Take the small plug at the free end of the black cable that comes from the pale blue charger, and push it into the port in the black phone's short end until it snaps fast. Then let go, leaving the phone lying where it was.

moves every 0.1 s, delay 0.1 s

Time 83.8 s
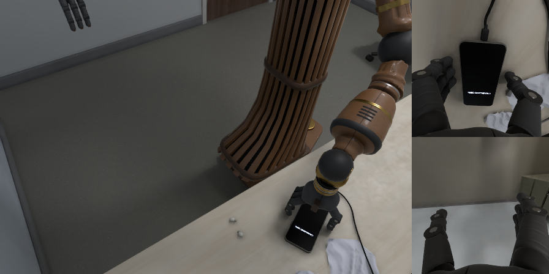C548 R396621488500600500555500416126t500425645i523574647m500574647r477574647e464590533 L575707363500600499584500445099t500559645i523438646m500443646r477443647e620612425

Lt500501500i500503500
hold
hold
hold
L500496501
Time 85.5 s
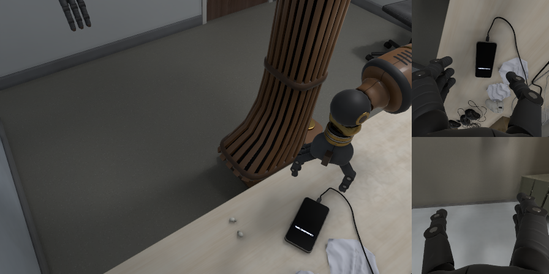C548 R396621488500600500555500416126t500425645i523574647m500574647r477574647e464590533 L573668371500600499584499445100t500560645i523441646m500442646r477442647e643579410

L500500500501500500500
hold
hold
hold
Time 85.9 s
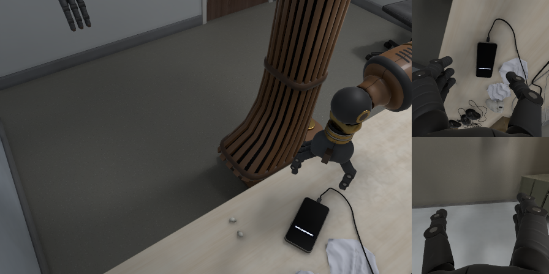C548 R396621488500600500555500416126t500425645i523574647m500574647r477574647e464590533 L573668371500600500584500445100t500560645i523441646m500442646r477442647e642579410

hold
L500499499
hold
hold
hold
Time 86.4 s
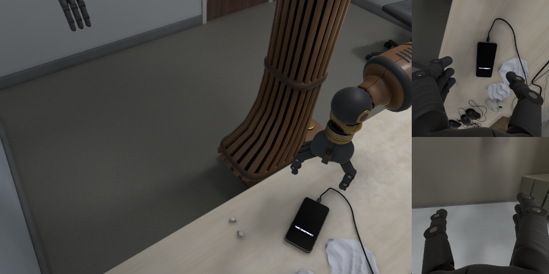C548 R396621488500600500555500416126t500425645i523574647m500574647r477574647e464590533 L573668370500600500584500445100t500560645i523441646m500442646r477442647e642579410

hold
hold
hold
hold
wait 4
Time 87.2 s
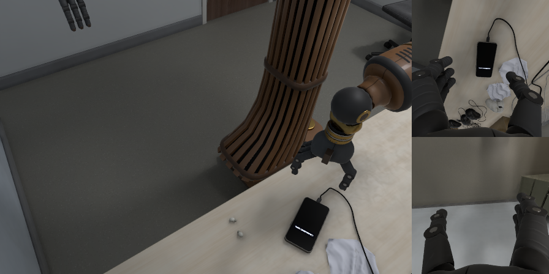C548 R396621488500600500555500416126t500425645i523574647m500574647r477574647e464590533 L573668370500600500584500445100t500560645i523441646m500442646r477442647e642579410

hold
hold
hold
hold
hold
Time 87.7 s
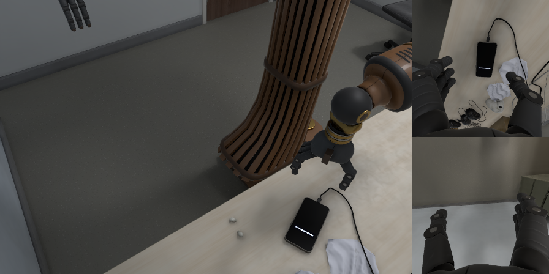C548 R396621488500600500555500416126t500425645i523574647m500574647r477574647e464590533 L573668370500600500584500445100t500560645i523441646m500442646r477442647e642579410

done
